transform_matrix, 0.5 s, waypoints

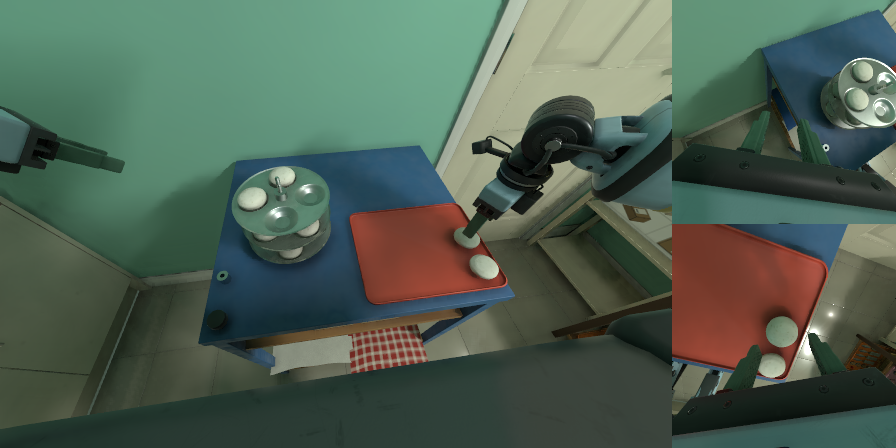R 454 -350 875, 0 -1 -100, 50 -87 1, 66. L 549 318 1029, 48 -36 -80, -60 -80 0, 40. Base. Camera 205 -10 1250, 60 -8 -79, -13 -99 0
right matrix: 0.867 0.499 0.002 0.454 0.499 -0.867 -0.007 -0.350 -0.002 0.006 -1.000 0.875; gripper: 0.066
left matrix: 0.639 -0.605 0.476 0.549 -0.488 -0.796 -0.357 0.318 0.595 -0.004 -0.804 1.029; gripper: 0.040
base: 0.000 0.000 0.000

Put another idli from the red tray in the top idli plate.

right matrix: 0.867 0.499 0.001 0.454 0.499 -0.867 -0.007 -0.347 -0.002 0.007 -1.000 0.828
left matrix: 0.639 -0.605 0.476 0.549 -0.488 -0.796 -0.357 0.318 0.595 -0.005 -0.804 1.029
